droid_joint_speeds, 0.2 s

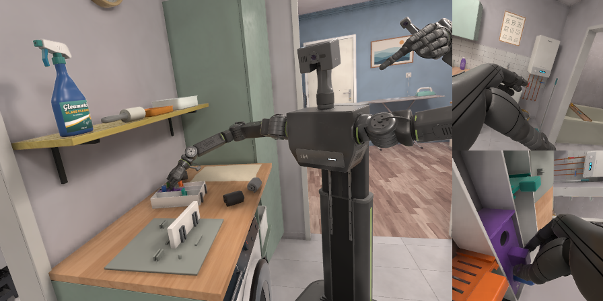R joints 111 105 -124 83 120 -30 -99, 418 -656 68, 42 -50 -75, 74 67 -3, 7, tips 13 26 105, 13 54 105, 5 37 58, -8 34 52, -18 33 47. L joints 45 98 11 125 80 -63 99, 412 328 543, 74 -54 -40, -67 -66 -34, 81, tips 13 10 103, 18 -89 104, 3 -89 105, -11 -90 102, -24 -88 86. Torso joints 760. Base. Camera 1039 483 521, -65 -72 -23, -72 69 -12

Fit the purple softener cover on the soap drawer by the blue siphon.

[-0.07, 0.02, 0.19, 0.06, -0.15, -0.09, 0.16, 0.80, 0.000, -0.043, 0.000, 0.001, 0.032, -0.001, 0.000, 0.000, 0.011, 0.000, -0.001, 0.006, 0.000, 0.000, 0.000, 0.01, -0.01, 0.00, 0.00, 0.00, -0.01, 0.00, 0.00, 0.000, 0.000, 0.000, 0.000, 0.000, 0.000, 0.000, 0.000, 0.000, 0.000, 0.000, 0.000, 0.000, 0.000, 0.000, 0.000, 0.000, 0.000, 0.00]
